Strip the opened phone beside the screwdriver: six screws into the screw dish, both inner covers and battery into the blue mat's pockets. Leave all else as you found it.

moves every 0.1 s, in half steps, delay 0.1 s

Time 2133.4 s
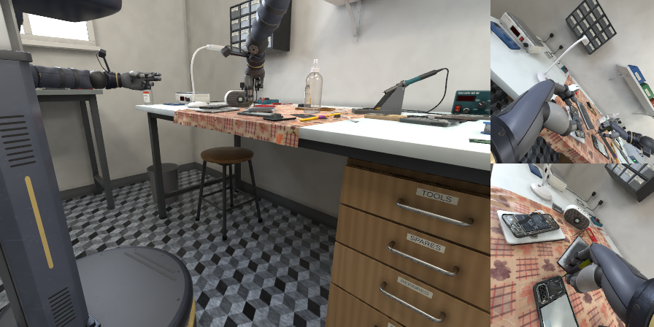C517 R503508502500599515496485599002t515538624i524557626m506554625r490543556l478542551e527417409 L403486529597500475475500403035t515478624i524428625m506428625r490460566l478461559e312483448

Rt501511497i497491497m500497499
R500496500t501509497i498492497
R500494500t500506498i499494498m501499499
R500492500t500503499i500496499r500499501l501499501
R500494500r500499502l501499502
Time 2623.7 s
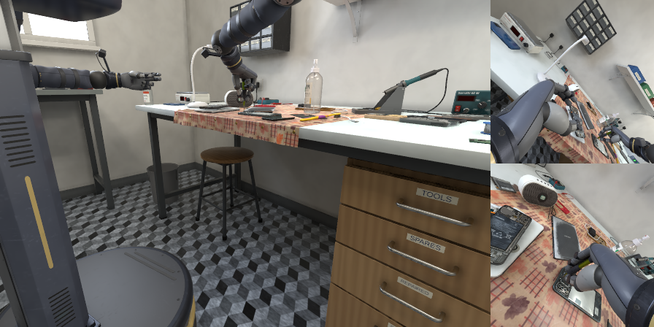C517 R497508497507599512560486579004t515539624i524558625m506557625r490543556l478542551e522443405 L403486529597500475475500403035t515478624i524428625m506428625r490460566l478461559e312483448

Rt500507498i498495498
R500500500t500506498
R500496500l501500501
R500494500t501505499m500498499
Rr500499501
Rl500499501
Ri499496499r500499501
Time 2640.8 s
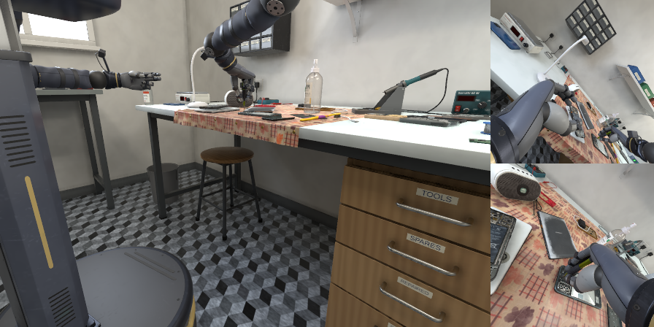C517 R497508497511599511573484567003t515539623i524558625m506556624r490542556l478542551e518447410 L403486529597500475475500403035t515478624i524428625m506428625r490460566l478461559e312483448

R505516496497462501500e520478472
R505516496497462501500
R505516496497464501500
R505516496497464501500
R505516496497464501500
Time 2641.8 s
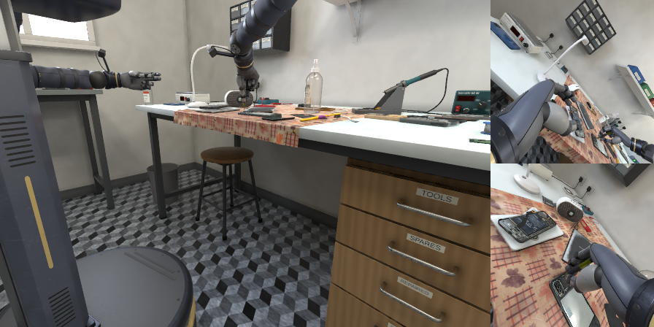C517 R497508496502599515515485598003t515539623i524557625m506556624r490542556l478542551e527435398 L403486529597500475475500403035t515478624i524428625m506428625r490460566l478461559e312483448

R504516498499478502500
R504516498497480501500
R504516498497484501500
R503516499498490499500
R503516499498494499500
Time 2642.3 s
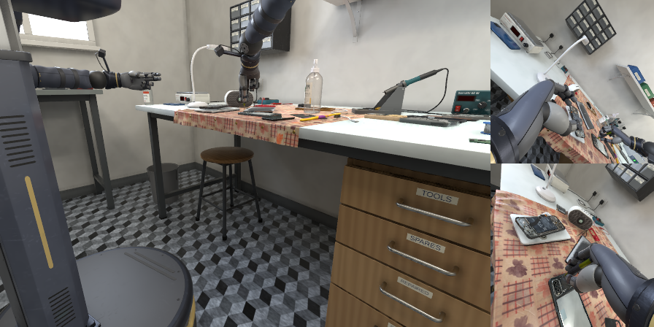C517 R498508496498599515497485599003t514539623i524557625m506556624r490542556l478542551e528429399 L403486529597500475475500403035t515478624i524428625m506428625r490460566l478461559e312483448

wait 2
Rt501511496i498492497m500498499r500501500
Rt500504499i499497499m500499500
Rt500499500i500501500m500501500r500499500
Rt500498500i500502500m500502500r500499500
Rt500497500i500503500m500504500
Rt500496500i500504500m500505500
R502516497t500493500i500506500m500507501r500500503l501498502
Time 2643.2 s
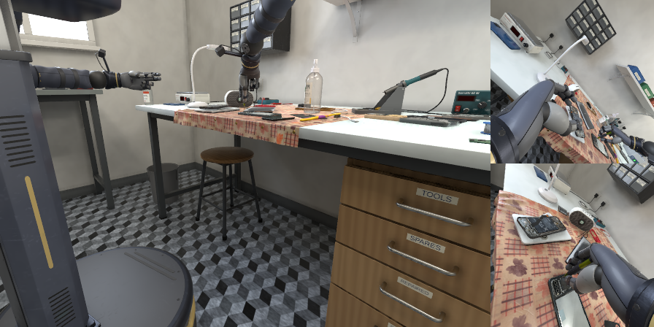C517 R498508497498599515495485599009t514535624i524560625m506559624r490542556l478542551e528428399 L403486529597500475475500403035t515478624i524428625m506428625r490460566l478461559e312483448

Rt501494500r500499504l501497503
Rm501504501r500499507l500498505
hold
Rr500500504l500500503
R501514498t500499501
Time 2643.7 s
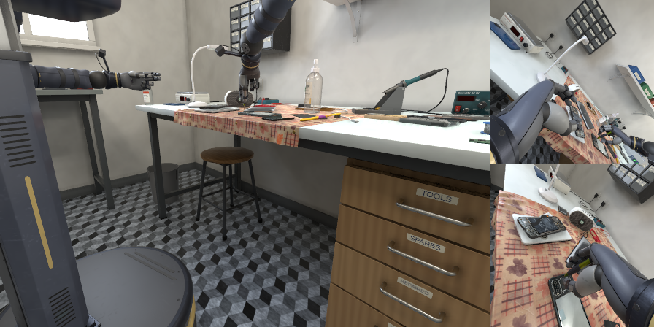C517 R498508497498599515495485599022t515529624i524566625m506565625r490540563l478539556e528428399 L403486529597500475475500403035t515478624i524428625m506428625r490460566l478461559e312483448

R501512498497504501500r500500502l501500502
R500512500497520501500
R498510499497540501500l500500502
R497510498498560499500
R496510500498578499500l500500501e477558525
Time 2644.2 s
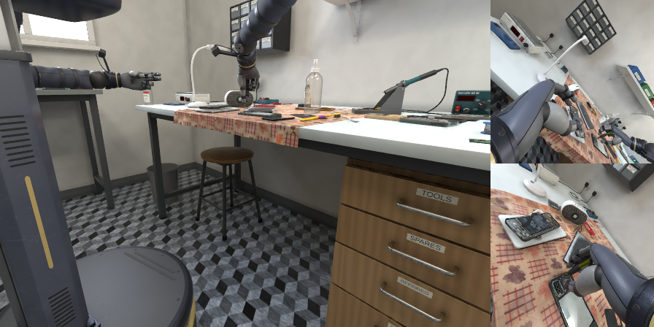C517 R498508496501599514516486598023t515528625i524566625m507566625r490540566l479539559e527433398 L403486529597500475475500403035t515478624i524428625m506428625r490460566l478461559e312483448

R497510501500584500500e470552547
R496510502500586500500e463552562
R496510502498586499500e455552571
R496510502498586499500e447548575
R498510503498586499500e440544575
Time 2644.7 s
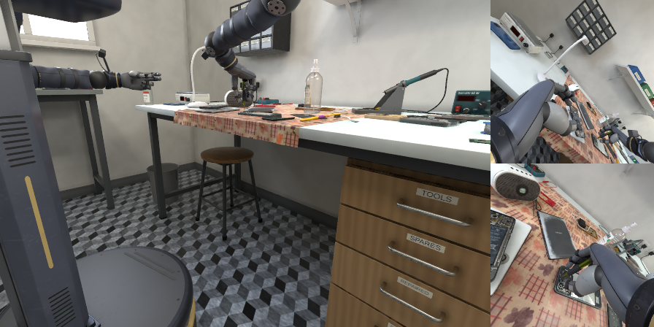C517 R497508497511599510581485557023t515528625i524566625m507566625r490540566l479539559e519447410 L403486529597500475475500403035t515478624i524428625m506428625r490460566l478461559e312483448

R498510503497582501500e437538571
R496510502497568501500
R498510503498552499500
R499510502498528499500
R500510500499510502500
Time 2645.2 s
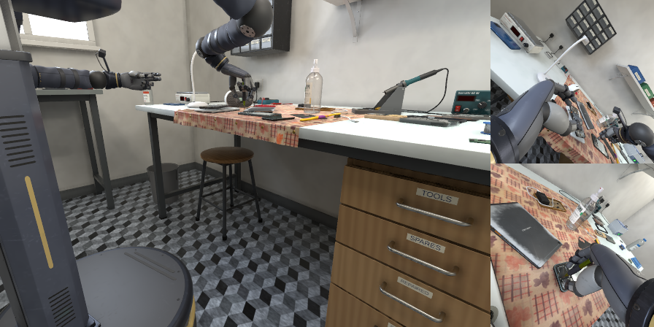C517 R497508498515599502599485500023t515528625i524566625m507566625r490540566l479539559e505455427 L403486529597500475475500403035t515478624i524428625m506428625r490460566l478461559e312483448

R501510498499502502500
hold
hold
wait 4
Rt500505500i500496500m500496500
R501510498t500506500i500495500m500495500
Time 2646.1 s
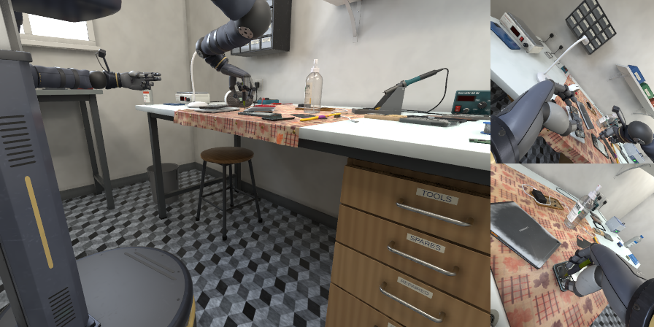C517 R497508498515599501599486498023t515528625i524566625m507566625r490540566l479539559e504456428 L403486529597500475475500403035t515478624i524428625m506428625r490460566l478461559e312483448

Rt500506500m500495500
Rt500506500i500495500m500495500
Rt500505500i500495500m500495500
Ri500495500m500496500
Rt500504498i499498499m500499499
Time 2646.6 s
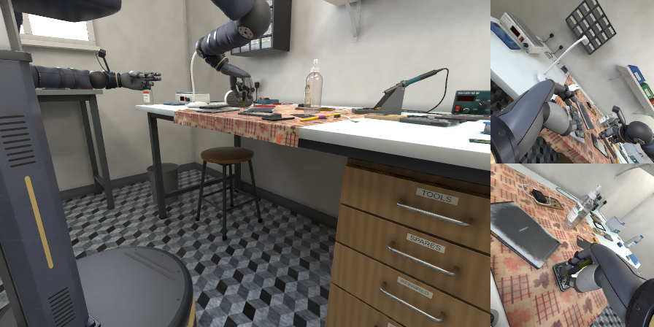C517 R497508498515599501599485498008t515536625i524559626m507558626r490540566l479539559e504456428 L403486529597500475475500403035t515478624i524428625m506428625r490460566l478461559e312483448

Rt501511495i498496497m499496497r500500497l500501498
Rt502514494i498495497m499495496l501500497
R501512498t502514495i499493498m499494497r500500497l501501497
R502516497t502515495i499492498r500500497l501501498
R502516497499496502500i499492497l500500498
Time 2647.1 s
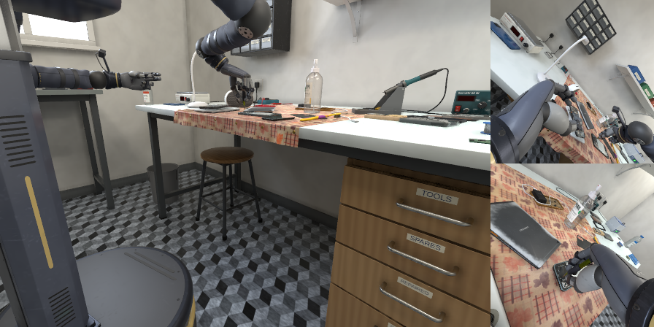C517 R496508498515599501599485498004t515539623i524559625m506556624r490540562l479540556e504456428 L403486529597500475475500403035t515478624i524428625m506428625r490460566l478461559e312483448

R502516497499490502500t501516494i498491497m500495498r500500497l500500498
R504516498497486501500r500500497l500500498
R502516497497482501500l500501498
R503516495499478502500r500501497l500501498
R505516496499476502500
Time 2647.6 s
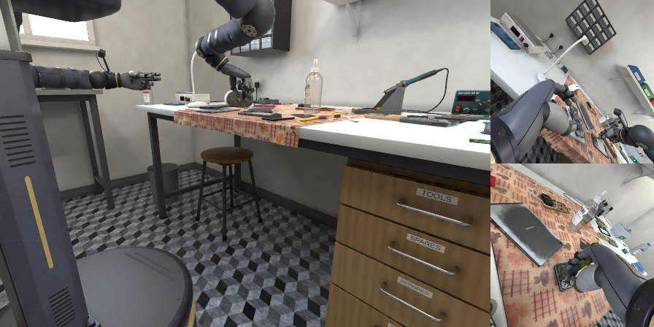C517 R496508497514599503598485510003t515539624i524558625m505555623r491540559l479541553e506455425 L403486529597500475475500403035t515478624i524428625m506428625r490460566l478461559e312483448

R503516495497472501500e521488478
R503516495498468499500i498490496m500497499r499501499l500501498e525486476
R505516496498466499500
R503516495497464501500
R503516495497464501500
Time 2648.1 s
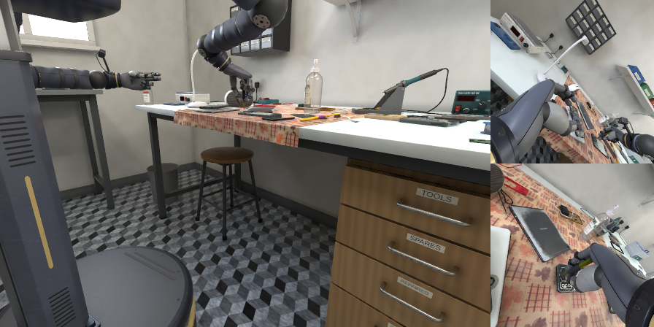C517 R497508497514599507591485538002t515539624i524558625m505554624r490542556l478542551e512452419 L403486529597500475475500403035t515478624i524428625m506428625r490460566l478461559e312483448

R505516496499464502500
R505516496499462502500
R503516495497462501500e523480467
R505516496497464501500
R505516496497464501500
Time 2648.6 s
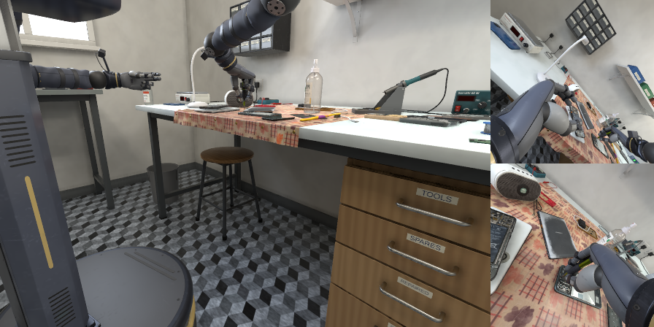C517 R497508497510599511573485567002t515539624i524558625m505555624r490542556l478542551e519447410 L403486529597500475475500403035t515478624i524428625m506428625r490460566l478461559e312483448

R505516496497462501500
R505516496497462501500
R505516496499464502500
R505516496499464502500
R504516498497464501500e512478482
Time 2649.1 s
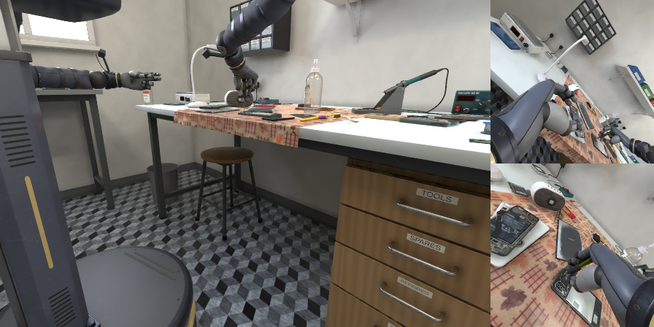C517 R497508496506599514546485588002t515539624i524558625m505555624r490542556l478542551e523442402 L403486529597500475475500403035t515478624i524428625m506428625r490460566l478461559e312483448

R504516498497464501500e511476486
R504516498497464501500e510478488
R504516498497466501500e508480491
R504516498499470502500e505484496
R504516498500474500500e506482499
